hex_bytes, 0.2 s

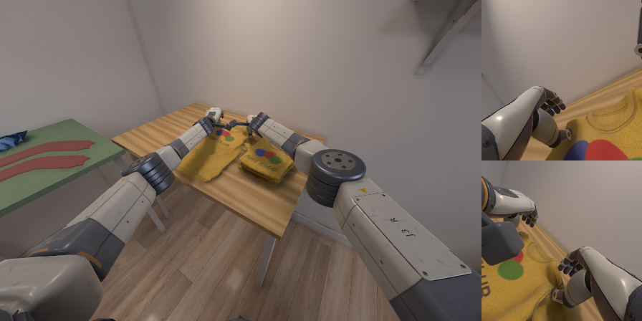R 41 410 708, -10 90 42, 1 -42 91, 37, tips 15 21 124, 21 72 126, 4 73 125, -12 73 122, -28 76 109. L -110 401 814, 11 73 68, -11 69 -72, 38, tips 15 -20 124, 21 -73 125, 4 -73 125, -13 -74 122, -28 -76 109. Base. Head 9 40. Camera 451, 0 64 77, 100 0 0

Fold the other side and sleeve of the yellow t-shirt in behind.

8098287AA8008008009D08008008008008008008008008008008008008008008007F67D47BA7E48037FD9BE800800800800800800800800800800800800800800800800800800800800
